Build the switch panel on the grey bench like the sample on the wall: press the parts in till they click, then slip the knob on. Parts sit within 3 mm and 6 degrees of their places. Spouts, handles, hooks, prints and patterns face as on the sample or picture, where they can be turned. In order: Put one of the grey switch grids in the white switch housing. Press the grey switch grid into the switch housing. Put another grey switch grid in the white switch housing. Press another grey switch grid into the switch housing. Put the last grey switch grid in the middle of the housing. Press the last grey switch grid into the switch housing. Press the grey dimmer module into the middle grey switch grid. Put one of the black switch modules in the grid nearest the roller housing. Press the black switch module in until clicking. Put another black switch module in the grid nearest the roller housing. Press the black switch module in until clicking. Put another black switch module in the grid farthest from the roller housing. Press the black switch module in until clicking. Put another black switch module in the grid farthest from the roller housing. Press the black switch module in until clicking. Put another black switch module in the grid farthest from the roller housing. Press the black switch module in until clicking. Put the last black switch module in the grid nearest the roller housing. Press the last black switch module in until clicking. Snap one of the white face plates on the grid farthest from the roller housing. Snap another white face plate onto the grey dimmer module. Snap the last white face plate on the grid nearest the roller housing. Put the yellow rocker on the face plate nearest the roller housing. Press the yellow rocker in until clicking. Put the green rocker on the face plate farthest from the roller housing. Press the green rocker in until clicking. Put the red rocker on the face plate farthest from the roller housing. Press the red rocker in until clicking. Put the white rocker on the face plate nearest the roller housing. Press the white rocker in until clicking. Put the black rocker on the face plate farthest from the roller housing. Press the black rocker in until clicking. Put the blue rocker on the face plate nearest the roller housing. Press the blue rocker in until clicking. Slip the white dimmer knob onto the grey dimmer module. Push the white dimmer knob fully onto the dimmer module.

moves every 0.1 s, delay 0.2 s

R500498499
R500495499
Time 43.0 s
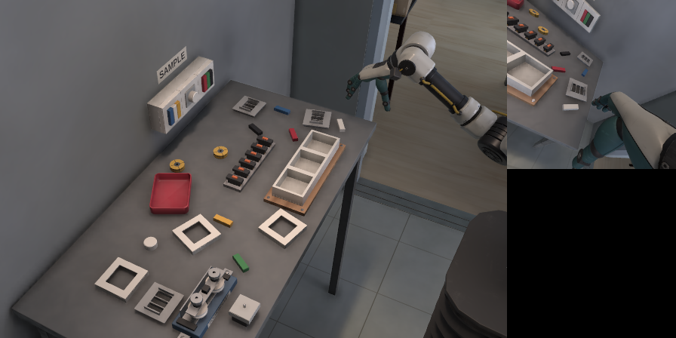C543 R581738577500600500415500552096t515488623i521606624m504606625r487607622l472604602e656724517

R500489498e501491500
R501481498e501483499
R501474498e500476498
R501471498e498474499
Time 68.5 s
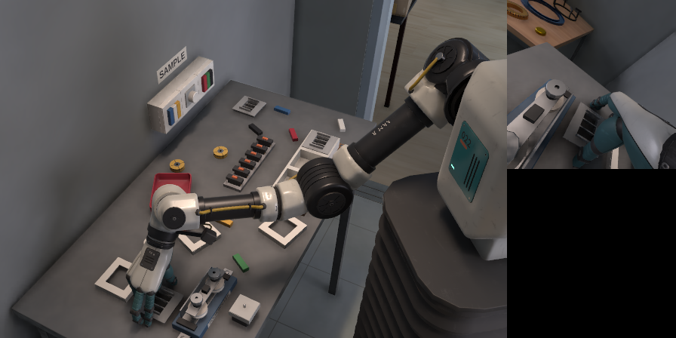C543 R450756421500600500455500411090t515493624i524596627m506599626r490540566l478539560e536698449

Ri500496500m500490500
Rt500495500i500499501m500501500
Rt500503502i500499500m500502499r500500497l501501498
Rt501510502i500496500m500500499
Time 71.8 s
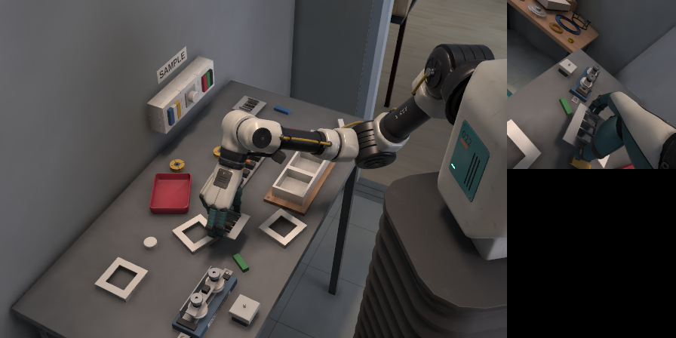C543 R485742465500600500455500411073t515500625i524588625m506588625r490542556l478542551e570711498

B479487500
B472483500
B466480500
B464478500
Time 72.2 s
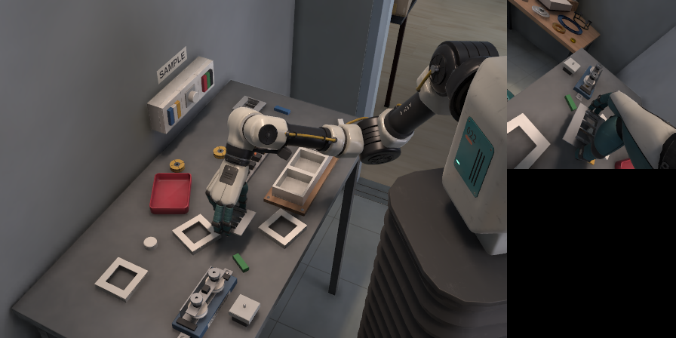C543 R492742471501600500455500411073t515500625i524588625m506588625r490542556l478542551e577711505

B462477501
B464477501
B467479500
B473483500
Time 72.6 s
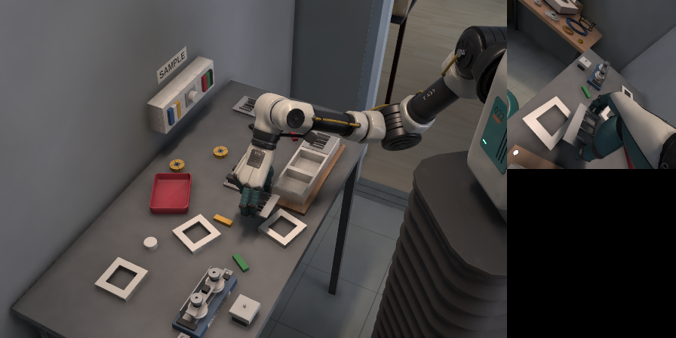C543 R504741482500600500455500411073t515500625i524588625m506588625r490542556l478542551e587711514

R499499498500500500500 B479488500
B487493500
hold
hold
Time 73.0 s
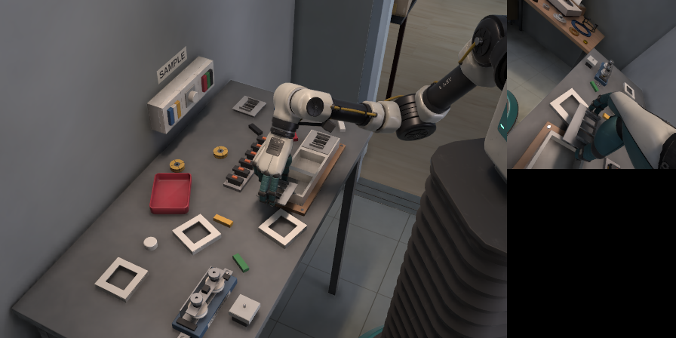C543 R515741492500600500455500411073t515500625i524588625m506588625r490542556l478542551e599712524

hold
hold
hold
hold
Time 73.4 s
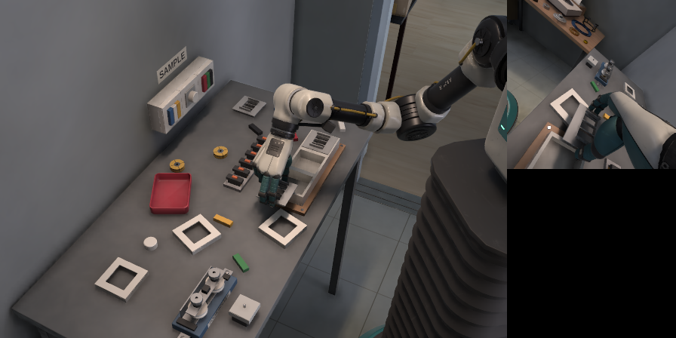C543 R514741490500600500455500411073t515500625i524588625m506588625r490542556l478542551e599712524

hold
hold
hold
R506496507
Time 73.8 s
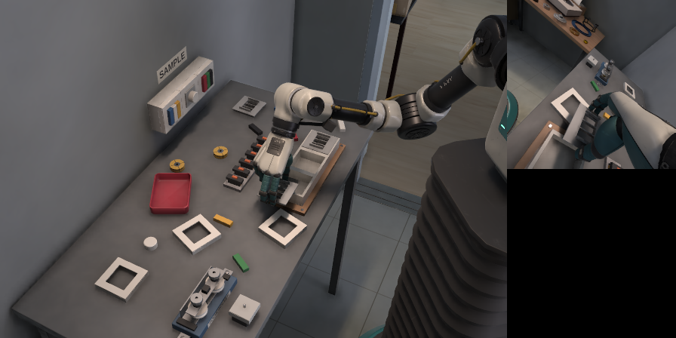C543 R514741491500600500455500411073t515500625i524588625m506588625r490542556l478542551e599711525

R513494516
R521496526
R525500530
R521503525
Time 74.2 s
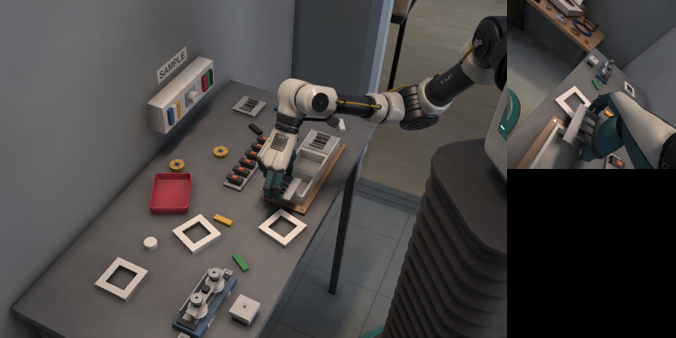C543 R519740497500600500455500411073t515500625i524588625m506588625r490542556l478542551e604706536

R514504516
R506503506
R502500501
hold
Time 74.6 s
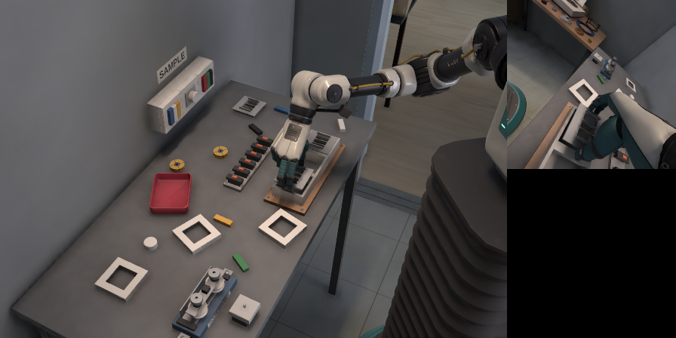C543 R525742505500600500455500411073t515500625i524588625m506588625r490542556l478542551e610697549

R500499499
hold
hold
hold
R499499499
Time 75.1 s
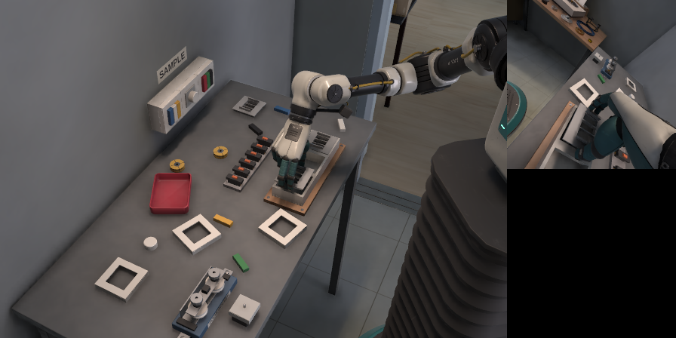C543 R525742505500600500455500411073t515500625i524588625m506588625r490542556l478542551e610696549

hold
hold
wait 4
R500502499
R500505499500501501500
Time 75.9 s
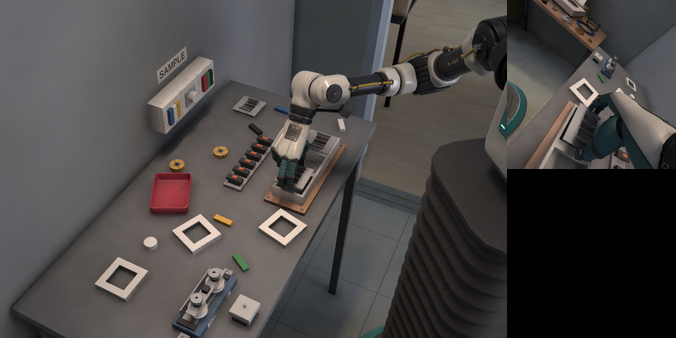C543 R525742505500600500455500411073t515500625i524588625m506588625r490542556l478542551e610697549

R500507498
R501507499501501500500
R501505499
hold
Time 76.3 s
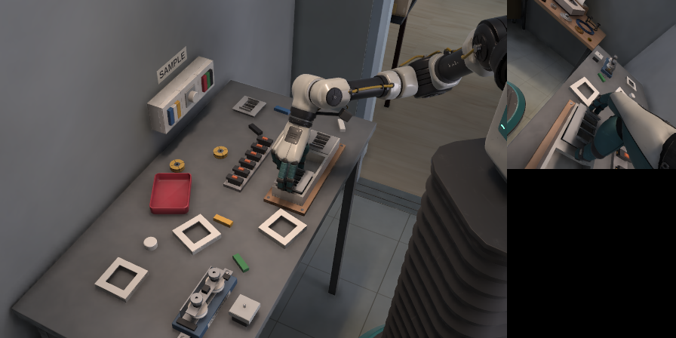C543 R525745505499600500454500411073t515500625i524588625m506588625r490542556l478542551e611699547

hold
Rt501509501i499495500m500496499r500501500
R500499499t500503500i500498500m500499500
Rt500499500i500501500m500501500r500499500
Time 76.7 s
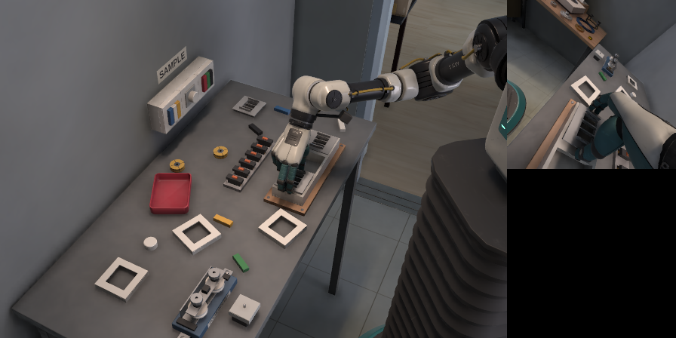C543 R525746505500600501454500411073t515500625i524588625m506588625r490542556l478542551e611699547

Rt500497500i500503500m500503500r500499500
Rt500496500i500505500m500505500
Rt500496500
Rt500495499
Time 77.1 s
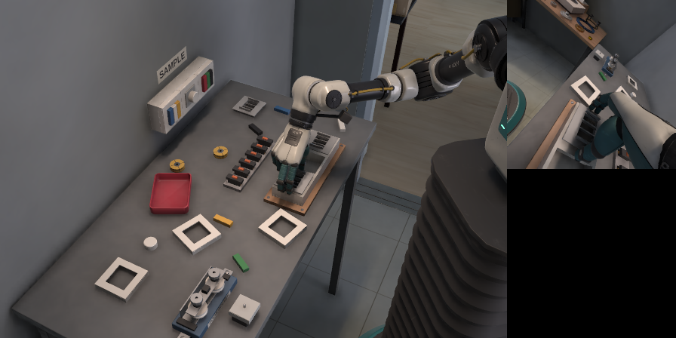C543 R525746505500600501454500411077t515498625i524590625m506591625r490541556l478542551e611699547

hold
Rt500496499
Rt500496499
R500497499
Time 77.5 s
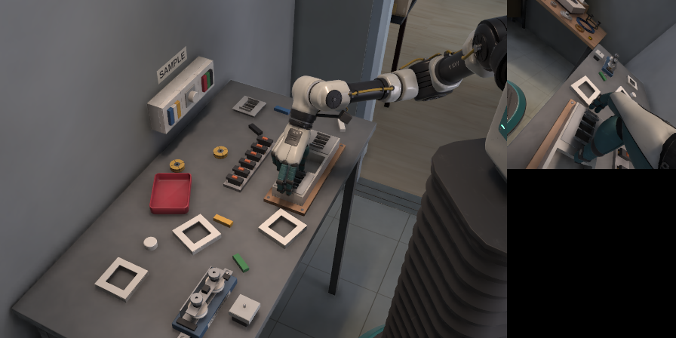C543 R525746505500600501454500411083t515495625i524593625m506594625r490541556l478542551e611699547

R501490500
R502483501t501500500i500505500m500505500r500500502l500499501
R502486501500504500500t500503500i500506500r500499504l501498503
R501492500500509500500l501497504
R500497499499513500500t500502500r500499506l501499505
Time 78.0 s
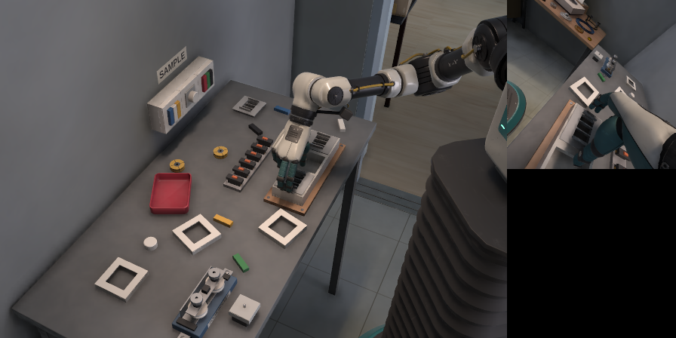C543 R525743506500600501454500411088t515492624i524595625m506595625r490541557l478542552e611696550

R500498498499516500500l500500503
R500499498500518500500r500500504l500500503
R500499498500518500500
R500499499500519500500r500500502
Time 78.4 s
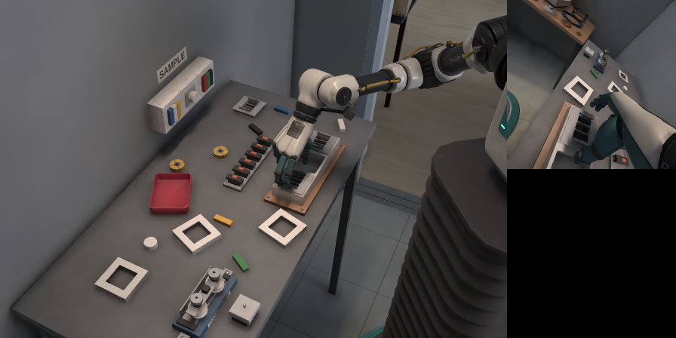C543 R526741506500600500437500422089t515495624i524599625m506599625r490540564l478540557e615695552

R500499499501519500500l501500501
R500499499501518500500
R500499498500518500500l500500501
R500499499500518500500
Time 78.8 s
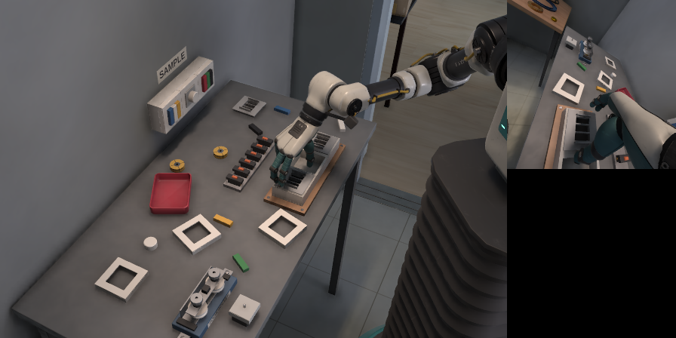C543 R526741506500600500420500439089t515495624i524599625m506599625r490540566l479539559e619698549

R500499499500518500500
R500499499501518500500
R500499498501518500500
R500500498501518500500
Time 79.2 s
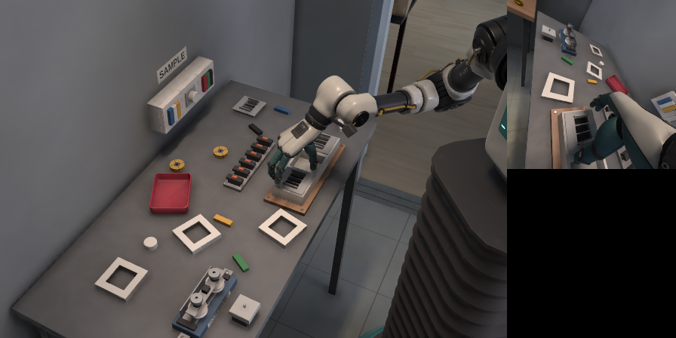C543 R526741506500600500406500465089t515495624i524599625m506599625r490540566l478539560e623707539

R500500499500518500500
R499500499500518500500
R499500499500518500500
R500500498501518500500
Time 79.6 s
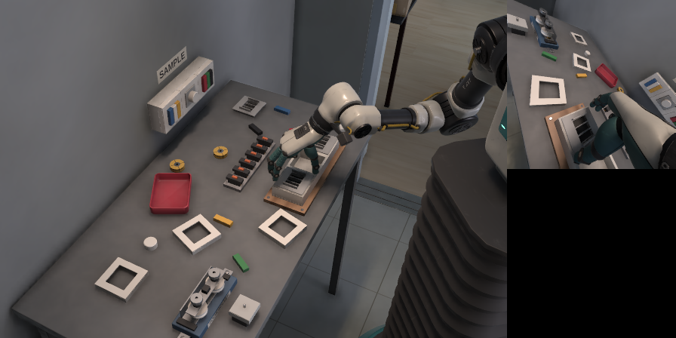C543 R526741506500600500401500487089t515495624i524599625m506599625r490540566l478539560e625713529

R500500499501518500500
R500500499500519500500
R500501499500518500500
R500502499501517500500
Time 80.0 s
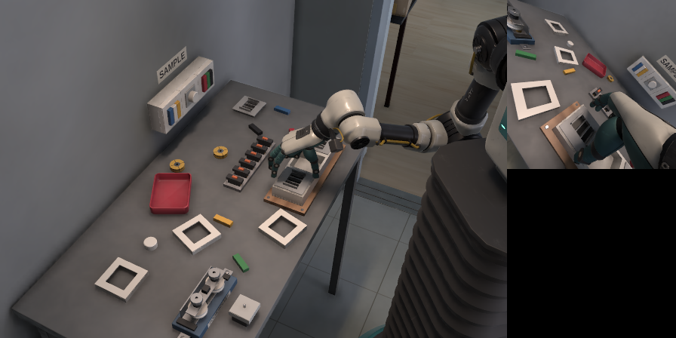C543 R526741506500600500401500513089t515495624i524599625m506599625r490540566l478539560e625719515

R499502499501516500500
R500502498500513500500
R500501498500509500500
hold
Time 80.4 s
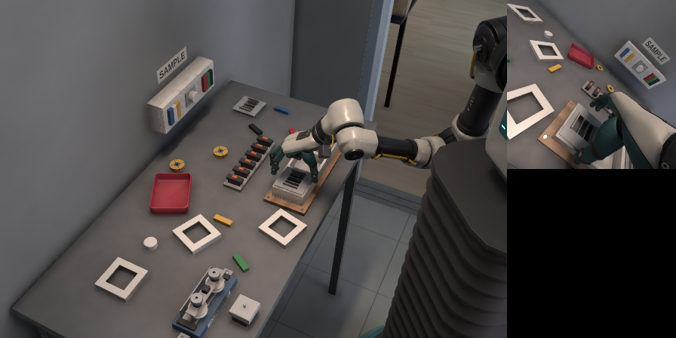C543 R526742506500600500407500538089t515495624i524599625m506599625r490540566l478539560e624722503

hold
R500499500
hold
R500499499
